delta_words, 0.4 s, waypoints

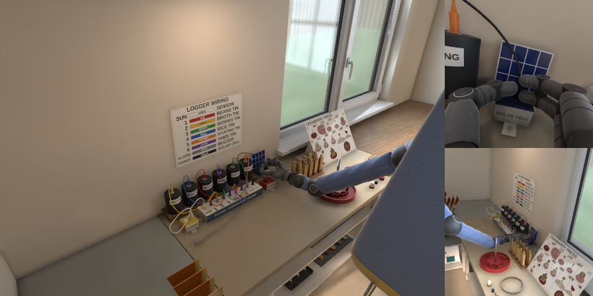R 221 866 1441, -62 6 78, 76 -18 62, 1, tips 0 -13 160, 15 10 160, -15 11 161. Base. Camera 937, -1 46 89, 100 3 0

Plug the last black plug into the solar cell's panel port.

R right 3 down 9 near 2 tipaway 0 close 1t500519487i500486492m500483490 B500500500
